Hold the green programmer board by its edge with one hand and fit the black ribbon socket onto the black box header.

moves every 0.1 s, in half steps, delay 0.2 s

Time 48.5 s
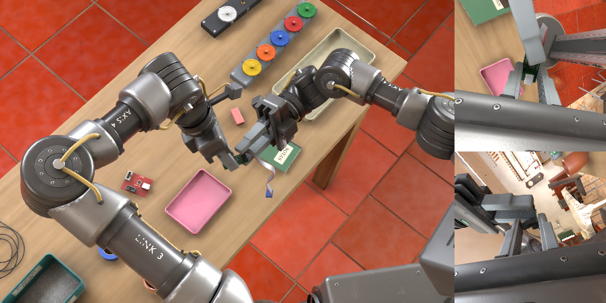C566 R511781374433495426524593471025e608761382 L507784373545587480527465410024e442709334

hold
hold
hold
hold
hold
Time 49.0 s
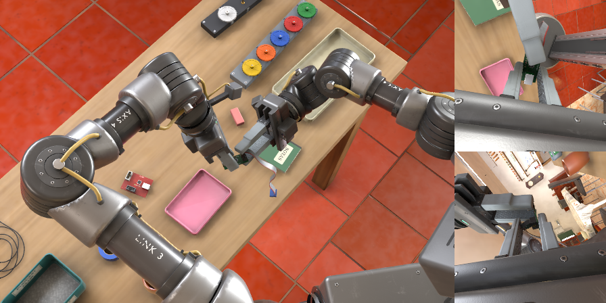C566 R511781374433495426524593471025e608761382 L507784373545587480527465410024e442709334

hold
hold
hold
hold
hold
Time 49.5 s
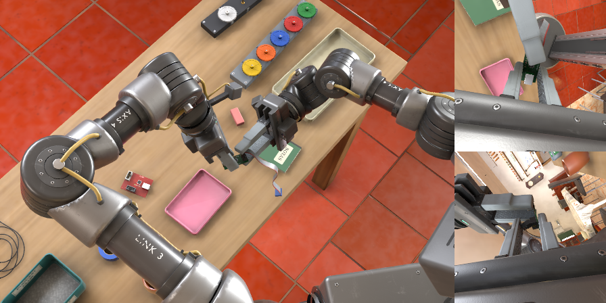C566 R511781374433495426524593471025e608761382 L507784373545587480527465410024e442709334

hold
hold
hold
hold
hold
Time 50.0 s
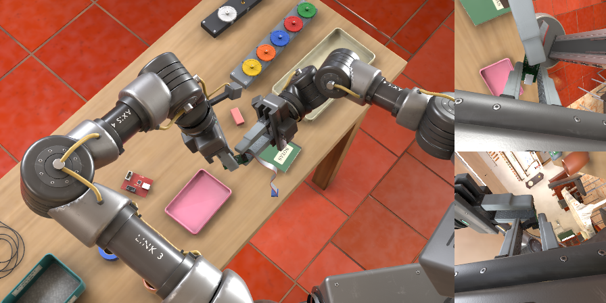C566 R511781374433495426524593471025e608761382 L507784373545587480527465410024e442709334

hold
hold
hold
hold
hold
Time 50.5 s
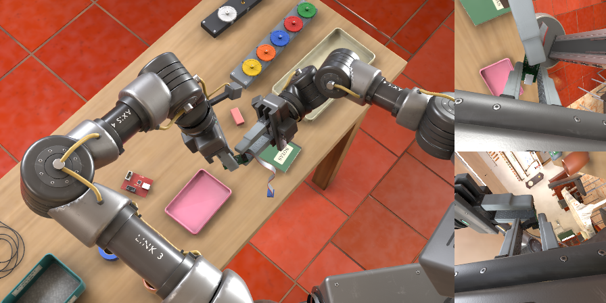C566 R511781374433495426524593471025e608761382 L507784373545587480527465410024e442709334

hold
hold
hold
hold
hold
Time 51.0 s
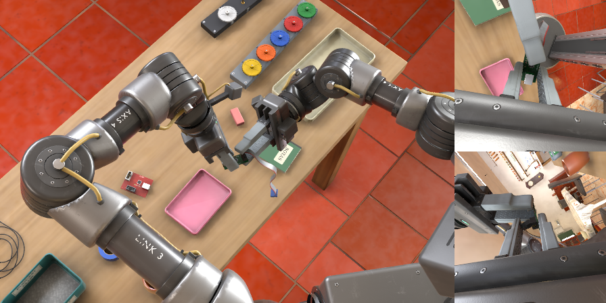C566 R511781374433495426524593471025e608761382 L507784373545587480527465410024e442709334

hold
hold
hold
hold
hold
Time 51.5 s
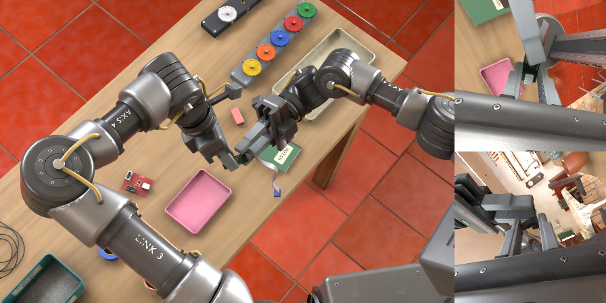C566 R511781374433495426524593471025e608761382 L507784373545587480527465410024e442709334

hold
hold
hold
hold
hold
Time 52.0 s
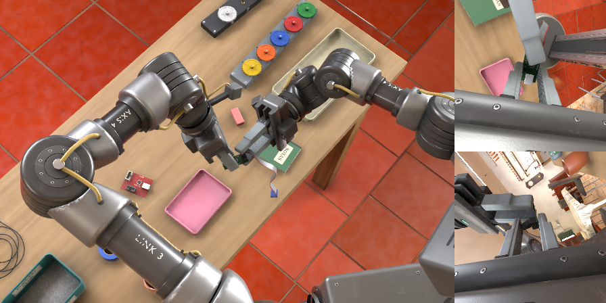C566 R511781374433495426524593471025e608761382 L507784373545587480527465410024e442709334

hold
hold
hold
hold
hold
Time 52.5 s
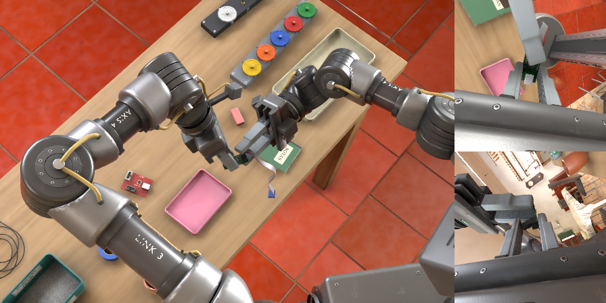C566 R511781374433495426524593471025e608761382 L507784373545587480527465410024e442709334

hold
hold
hold
hold
hold
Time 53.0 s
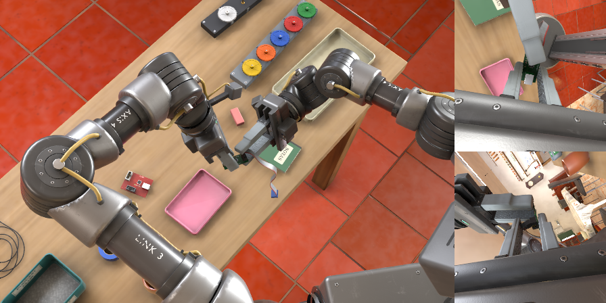C566 R511781374433495426524593471025e608761382 L507784373545587480527465410024e442709334

hold
hold
hold
hold
hold
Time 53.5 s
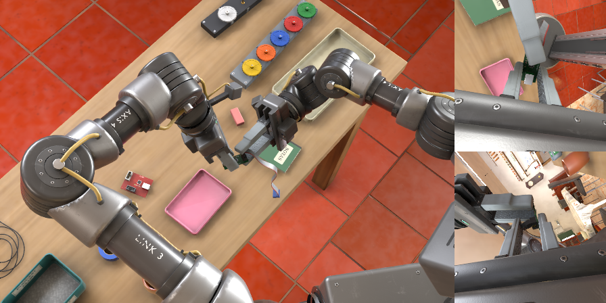C566 R511781374433495426524593471025e608761382 L507784373545587480527465410024e442709334

hold
hold
hold
hold
hold
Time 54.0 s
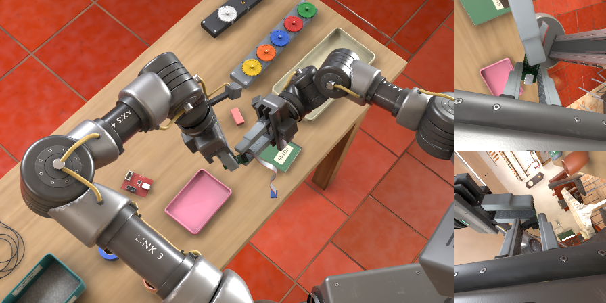C566 R511781374433495426524593471025e608761382 L507784373545587480527465410024e442709334

hold
hold
hold
hold
hold
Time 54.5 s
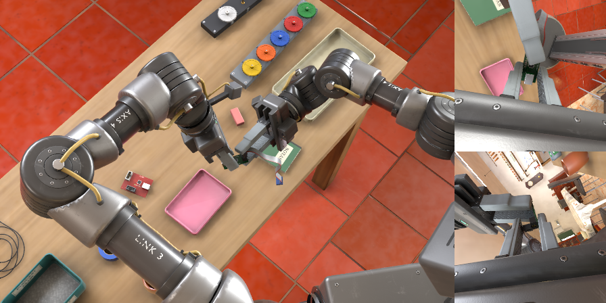C566 R511781374433495426525593472025e608761382 L507784373546587480527465410024e442709334

hold
hold
hold
hold
hold
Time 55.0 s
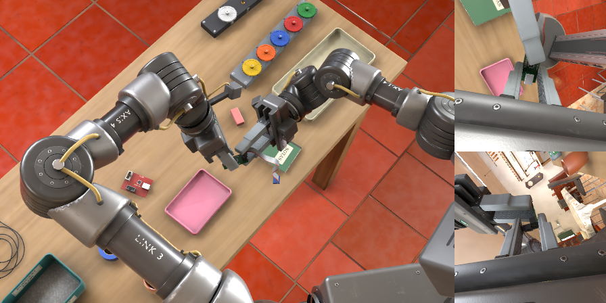C566 R511781374433495426525593472025e608761382 L507784373546587480527465410024e442709334

hold
hold
hold
hold
hold
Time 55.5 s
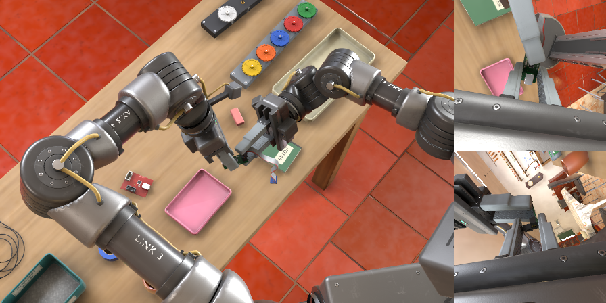C566 R511781374433495426525593472025e608761382 L507784373546587480527465410024e442709334

hold
hold
hold
hold
hold
